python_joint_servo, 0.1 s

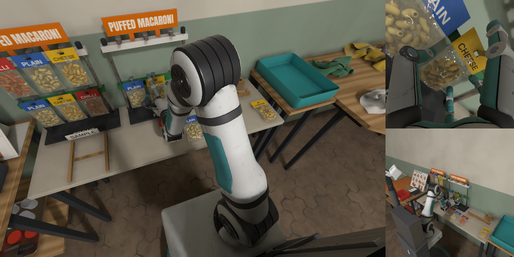R joints -16 28 132 17 -71 84, 671 99 133, 100 -1 0, -1 -100 1, 92, tips 0 -55 147, 99 -32 140, 32 43 147, -31 43 146, -98 -32 140. Torso joints 461. Base. Camera 12 162 680, 57 -20 -79, -33 -94 0
arm.servo_j([-0.273, 0.487, 2.311, 0.300, -1.242, 1.465])
arm.gripper.move(0.092)
arm.move_thumb(0.000, -0.055, 0.147)
arm.move_index(0.099, -0.032, 0.140)
arm.move_middle(0.032, 0.043, 0.147)
arm.move_ring(-0.031, 0.043, 0.146)
arm.move_little(-0.098, -0.032, 0.140)
torso.move(0.461)
base.move(0.000, 0.000, 0.000)

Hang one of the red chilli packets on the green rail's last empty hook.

arm.servo_j([-0.271, 0.482, 2.322, 0.296, -1.247, 1.468])
arm.gripper.move(0.102)
arm.move_thumb(0.000, -0.060, 0.146)
arm.move_index(0.110, -0.035, 0.132)
arm.move_middle(0.035, 0.047, 0.147)
arm.move_ring(-0.035, 0.048, 0.146)
arm.move_little(-0.109, -0.035, 0.132)
